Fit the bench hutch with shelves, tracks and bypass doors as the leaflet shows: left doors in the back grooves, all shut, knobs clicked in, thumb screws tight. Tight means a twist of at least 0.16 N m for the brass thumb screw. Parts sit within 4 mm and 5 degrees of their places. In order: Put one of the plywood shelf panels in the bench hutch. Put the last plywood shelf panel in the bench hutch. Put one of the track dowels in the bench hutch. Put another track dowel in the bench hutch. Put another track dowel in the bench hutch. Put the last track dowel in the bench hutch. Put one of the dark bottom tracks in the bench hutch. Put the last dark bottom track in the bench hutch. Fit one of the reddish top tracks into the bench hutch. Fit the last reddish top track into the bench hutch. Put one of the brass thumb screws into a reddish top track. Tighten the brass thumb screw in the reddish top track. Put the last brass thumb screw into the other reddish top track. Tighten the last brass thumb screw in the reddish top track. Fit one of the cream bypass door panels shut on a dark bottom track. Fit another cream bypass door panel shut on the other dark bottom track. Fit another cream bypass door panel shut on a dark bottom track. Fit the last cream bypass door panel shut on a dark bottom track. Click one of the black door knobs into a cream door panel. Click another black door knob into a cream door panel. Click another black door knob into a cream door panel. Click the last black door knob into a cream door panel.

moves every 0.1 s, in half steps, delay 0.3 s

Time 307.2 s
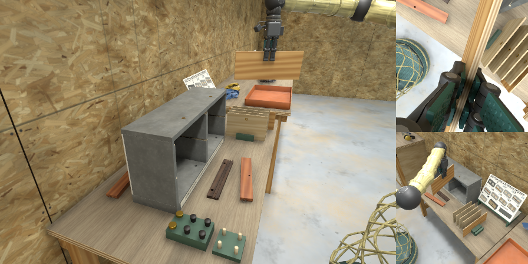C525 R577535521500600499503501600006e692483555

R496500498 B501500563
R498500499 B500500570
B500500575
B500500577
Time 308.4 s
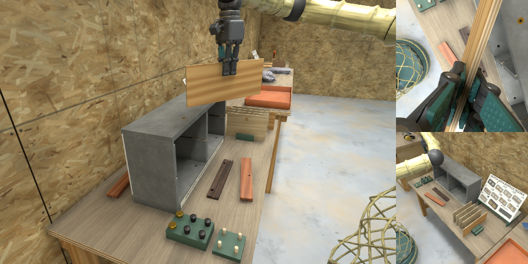C525 R520535431501600500448500585006e597483524

R503496504 B500500511
R503498504
hold
hold
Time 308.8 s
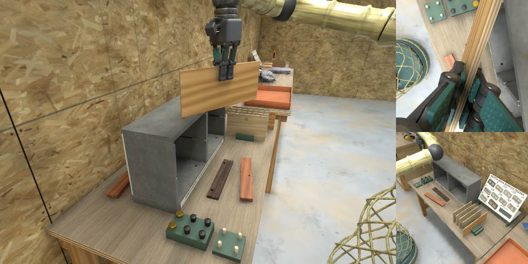C525 R516534418501600501441500581006e587483516

hold
hold
R509516514503496506500
R516534529508492515500
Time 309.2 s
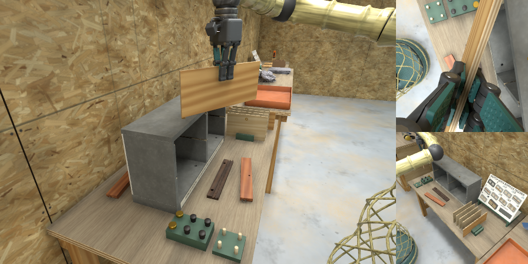C525 R516535419501600500441500581006e587483516

R524554544511490522500
R527566555514488525500
R528574558515486528500
R526578557515484531500e546534554
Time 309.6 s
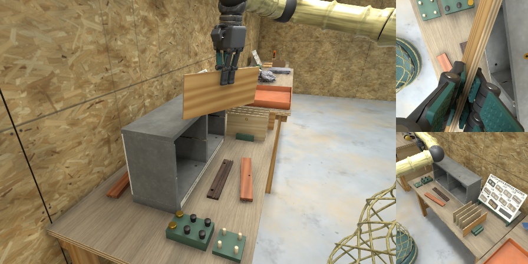C525 R519542425491599505438490578006e591484522

R523580555516484529500e544540550
R520584556516486529500e542540545
R518584552516486529500e539540538
R517584545516486529500e534544534
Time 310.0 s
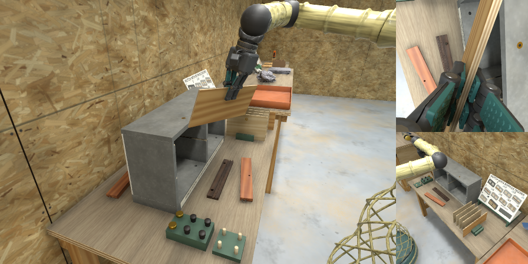C525 R525559437468594514434468568006e601491534

R514582537518488530500e524546524
R515580528518488530500e517548518
R515576519519488528500e506552506
R515570510519490528500e497550501
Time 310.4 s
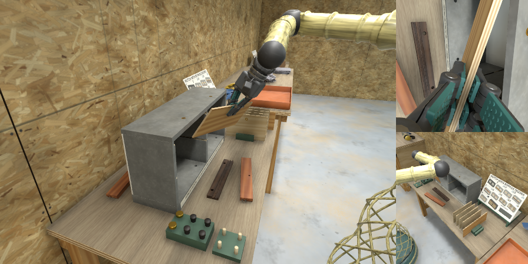C525 R528577447447582520437446556006e609500542

R512566502520492531500
R510560494520494531500e476556481
R507560486521494529500e468562472
R503554481521496529500e461560463
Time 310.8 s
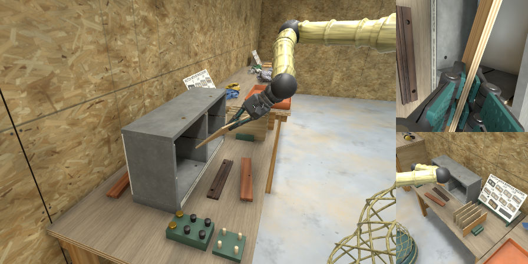C525 R531592450428565525448426542006e609511542

R495550475522496532500e451558451
R490550472522498532500e447560442
R483550468523500530500e443564432
R476546465524500528500e445562428
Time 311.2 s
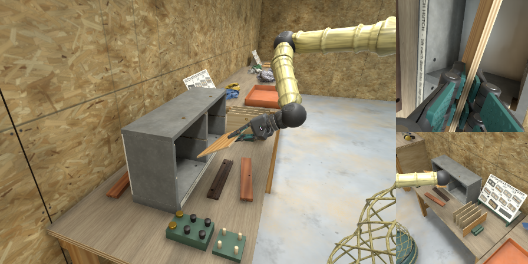C525 R532604447415543530464411528006e601524535

R469546461524500528500
R464546461522502527500
R465538463519502524500
R469532468517502518500
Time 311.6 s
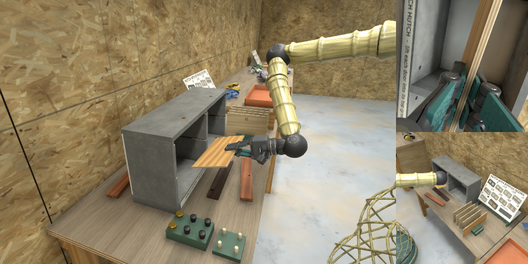C525 R527614440408518535485402512006e589537519

R483518482511500510500e485524465
R494504494503500504500
hold
hold
